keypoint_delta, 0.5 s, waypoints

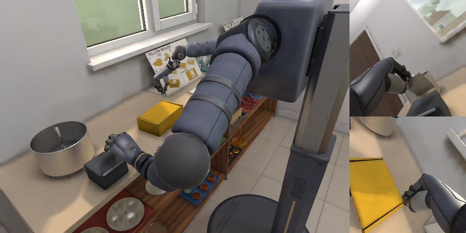R -105 515 1107, 0 100 0, -100 0 -2, 0, tips 14 39 124, 21 48 125, 4 49 125, -13 51 121, -27 53 110. L -248 490 635, -69 47 55, 37 88 -29, 0, tips 15 -42 124, 21 -54 125, 4 -54 125, -12 -51 121, -28 -51 109. Base. Camera 1433, -4 52 85, 100 8 0

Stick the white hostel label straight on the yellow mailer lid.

R499500500t501505499i500501500m500500500r500500500l500500500 L545499605501503499497495502t501493497i499503499m499502499r500500500l500499500 B500500501
